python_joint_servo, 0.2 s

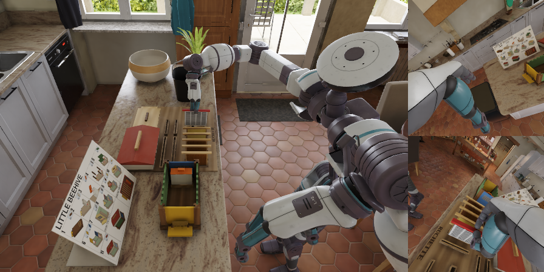R joints 105 78 -82 106 121 -73 -56, 582 -381 1149, 1 0 -100, 17 99 0, 0, tips 24 43 133, 28 69 135, 9 54 84. L joints 118 80 -50 101 88 -105 20, 526 543 1492, 0 0 -100, -100 0 0, 119, tips 21 14 152, 30 -130 154, 6 -130 154. Torso joints 520. Base. Camera 712 767 1986, -12 -74 -66, -99 14 2
right.servo_j([1.831, 1.358, -1.439, 1.845, 2.105, -1.272, -0.970])
right.gripper.move(0.000)
right.move_thumb(0.024, 0.043, 0.133)
right.move_index(0.028, 0.069, 0.135)
right.move_middle(0.009, 0.054, 0.084)
left.servo_j([2.060, 1.388, -0.870, 1.770, 1.542, -1.835, 0.349])
left.gripper.move(0.119)
left.move_thumb(0.021, 0.014, 0.152)
left.move_index(0.030, -0.130, 0.154)
left.move_middle(0.006, -0.130, 0.154)
torso.move(0.520)
base.move(0.000, 0.000, 0.000)

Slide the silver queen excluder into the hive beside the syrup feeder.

right.servo_j([1.866, 1.315, -1.406, 1.844, 2.107, -1.309, -0.896])
right.move_thumb(0.025, 0.049, 0.130)
right.move_index(0.029, 0.064, 0.132)
right.move_middle(0.009, 0.054, 0.081)
left.servo_j([2.056, 1.389, -0.873, 1.771, 1.542, -1.831, 0.348])
torso.move(0.521)
